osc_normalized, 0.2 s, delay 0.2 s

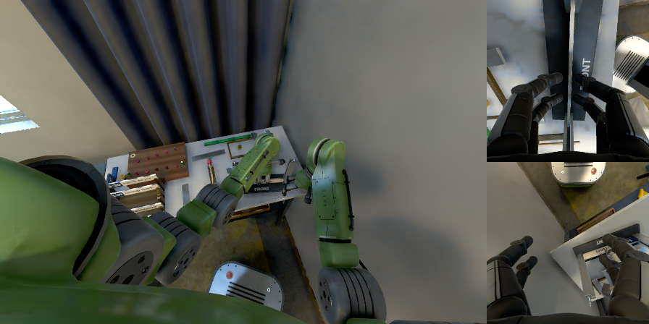R 444 -93 232, 0 0 -100, 0 100 0, 104, tips 18 -60 147, 18 60 146, -18 60 146, -18 -60 146. L 554 76 75, 2 1 -100, -93 -37 -2, 16, tips 18 16 146, 18 -16 146, -18 -16 146, -18 16 146. Base. Camera 101 21 897, 52 17 -84, 31 -95 0

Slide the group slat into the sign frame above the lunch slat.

[0.004, 0.000, -0.002, 0.000, 0.000, 0.000, -0.65, 0.000, 0.000, 0.000, 0.000, 0.000, 0.000, 0.000, 0.000, 0.000, 0.000, 0.000, 0.000, 0.232, 0.147, 0.097, 0.000, -0.011, 0.023, 0.75, 0.000, 0.000, 0.000, 0.000, 0.000, 0.000, 0.000, 0.000, 0.000, 0.000, 0.000, 0.000, 0.000, 0.000, 0.000]
